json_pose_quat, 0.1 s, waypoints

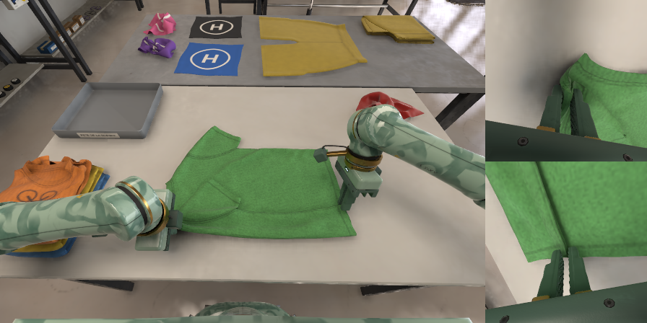R 383 -256 29, -33 0 -94, 94 0 -33, 9. L 326 166 25, 20 0 -98, 98 1 20, 12. Base. Head 0 54. Camera 159 0 515, 59 0 -81, 0 -100 0
{"right": {"position": [0.383, -0.256, 0.029], "rotation": [0.118, -0.697, -0.697, 0.121], "gripper": 0.009}, "left": {"position": [0.326, 0.166, 0.025], "rotation": [0.071, 0.701, 0.706, 0.074], "gripper": 0.012}, "base": [0.000, 0.000, 0.000], "head": [-0.002, 0.942]}

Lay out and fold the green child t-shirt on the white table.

{"right": {"position": [0.385, -0.256, 0.028], "rotation": [0.119, -0.697, -0.697, 0.121], "gripper": 0.014}, "left": {"rotation": [0.072, 0.701, 0.706, 0.074], "gripper": 0.019}, "head": [-0.002, 0.932]}
